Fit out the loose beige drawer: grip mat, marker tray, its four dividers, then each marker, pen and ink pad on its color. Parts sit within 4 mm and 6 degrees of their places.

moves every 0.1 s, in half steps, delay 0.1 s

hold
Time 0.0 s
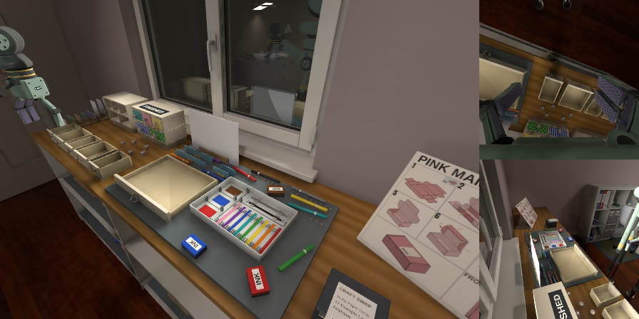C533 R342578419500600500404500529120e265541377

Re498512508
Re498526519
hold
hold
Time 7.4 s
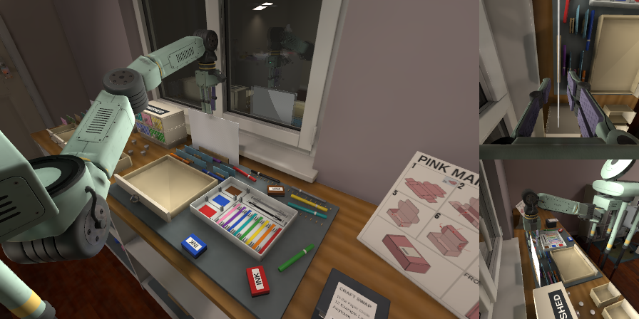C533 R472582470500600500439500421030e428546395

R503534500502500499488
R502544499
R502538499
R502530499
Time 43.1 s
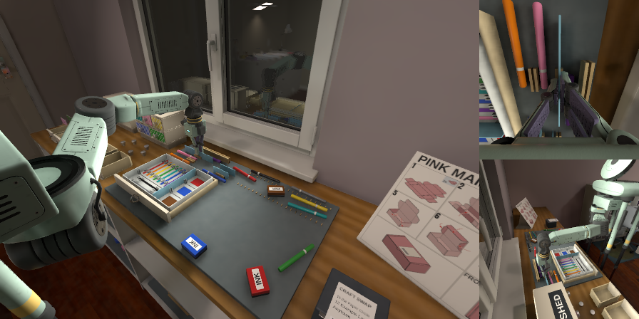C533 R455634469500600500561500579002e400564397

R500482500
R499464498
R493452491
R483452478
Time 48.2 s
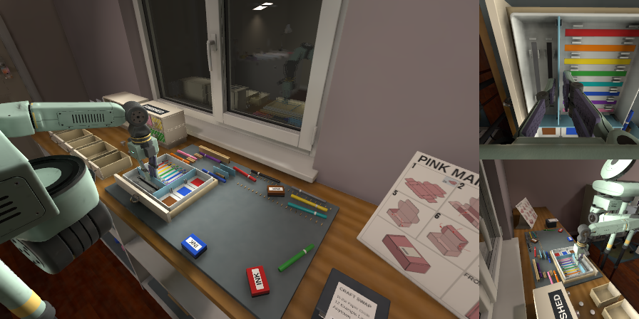C533 R418630417499600501561500579013e353554357

R500484500
R503468500
R515458503
R532456508500500500507
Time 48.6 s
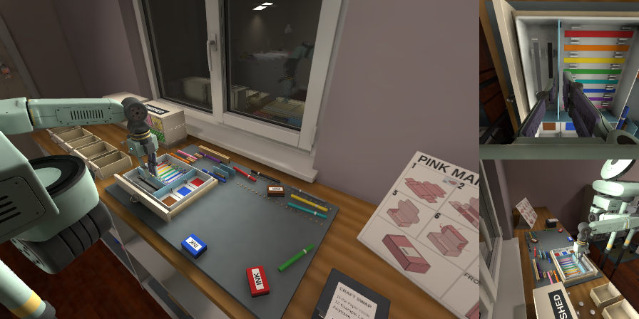C533 R418626417499600501561500579013e353553356

R561464516
R586474522499500498500e543512568
R600488524e551534582
R602496525e560528580
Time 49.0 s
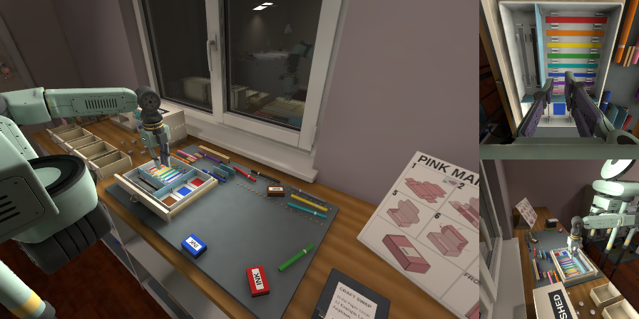C533 R432619421499600501561500579020e359550364

R601502526e567508570
R601504526
R602508527
R601508526
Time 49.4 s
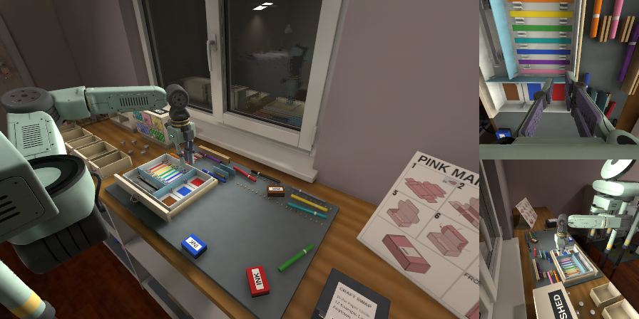C533 R454619426499600500561500579020e374554380

R601510526
R604510526500500497500
R601512526
R598510525
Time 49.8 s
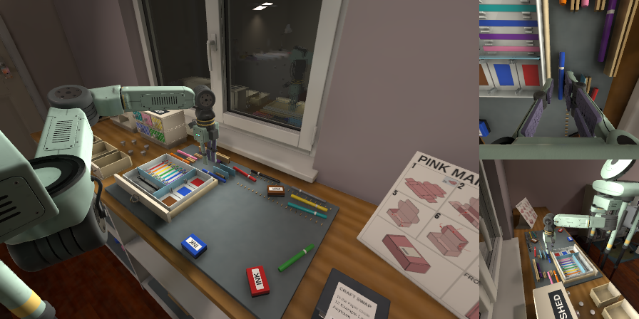C533 R475621432499600500561500579020e392555391

R579508520
R554504514
R528502506
hold
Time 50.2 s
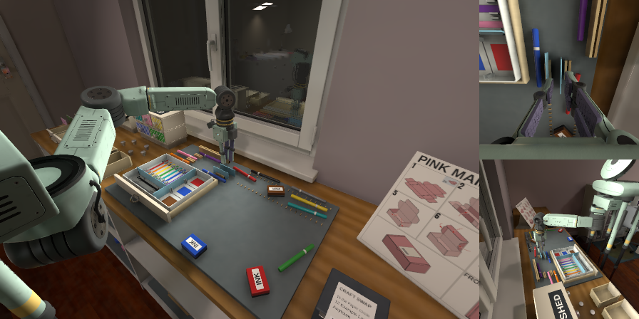C533 R490623436500600500561500579020e408557397

hold
R498500501
R500504503
R500522503
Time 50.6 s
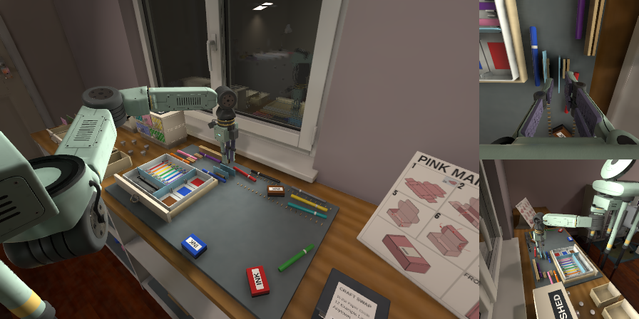C533 R491623436500600500561500579020e409557398

R498542501500502500500
R500550500
R500546500
R500530500
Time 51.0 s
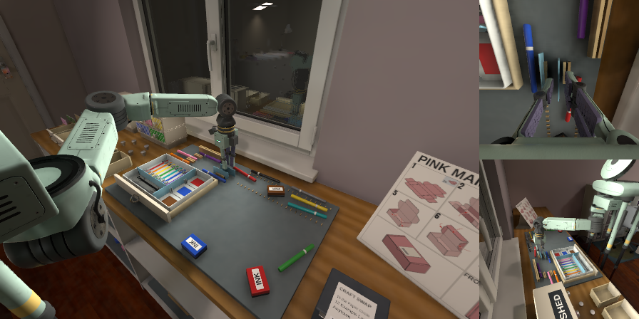C533 R490631436500600500562500579020e409561398

R500514500
R500504500
hold
R500500500500500500480
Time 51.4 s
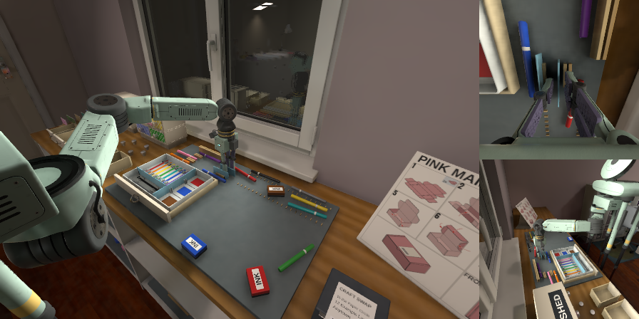C533 R491634436500600500562500579020e409563399

hold
hold
hold
hold
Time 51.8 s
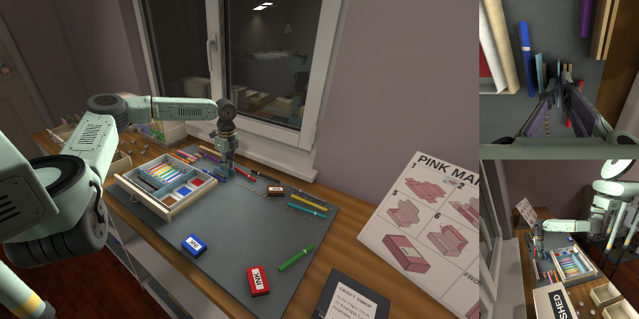C533 R491634436500600500562500579003e409563399

hold
hold
hold
hold
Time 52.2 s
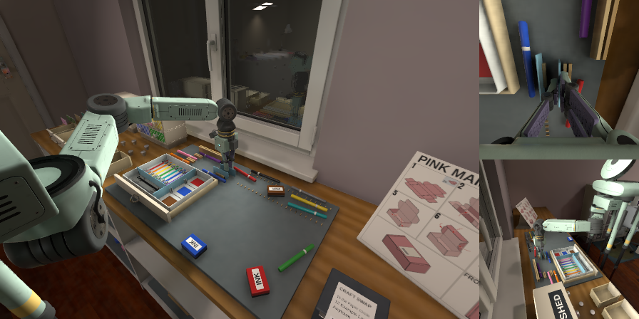C533 R491634436500600500562500579002e409563399

hold
hold
hold
R500484500
R499466498
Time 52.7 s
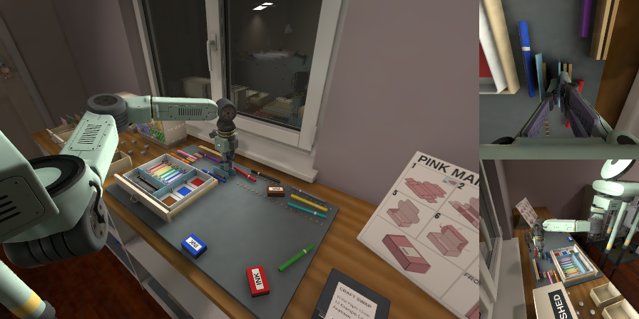C533 R491633436500600500562500579002e409562399

R492452493
R482450483
R462454467e454478483
R444460450
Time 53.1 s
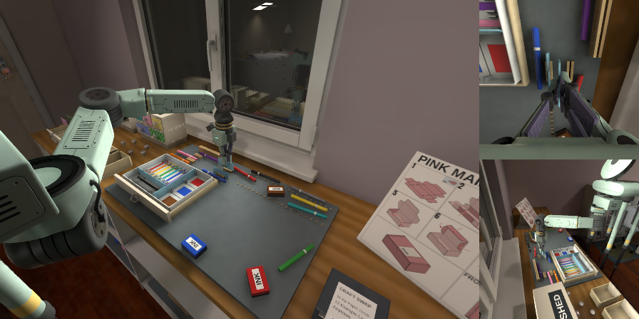C533 R488624434500600501562499579002e406558397

R434468440
R429478434
R426488433
R425494432
